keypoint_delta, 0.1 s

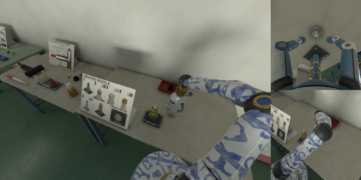R 272 650 467, -2 100 2, -26 2 -96, 66, tips 0 -41 146, 36 21 146, -36 20 146. Base. Camera 752, 0 71 70, 100 0 0

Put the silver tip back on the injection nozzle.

R507509505500502497509499495t500500500i500500500m500500500 B500500500
